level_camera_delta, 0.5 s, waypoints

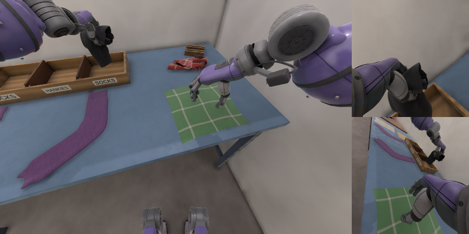R 97 272 261, 0 100 0, -90 0 43, 62, tips 15 9 124, 21 86 125, 4 86 125, -13 86 121. L -331 208 574, -5 86 50, 9 51 -86, 30, tips 15 -24 124, 21 -69 125, 4 -69 126, -13 -69 122. Base. Head 0 54. Camera 374, 0 81 59, 100 0 0

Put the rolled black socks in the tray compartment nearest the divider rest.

R500500500500500500499t500500500i499500500m500500500r500501500 L486546529514503501499t500499501i500501500m500501500r500500500 B500500500 E500500
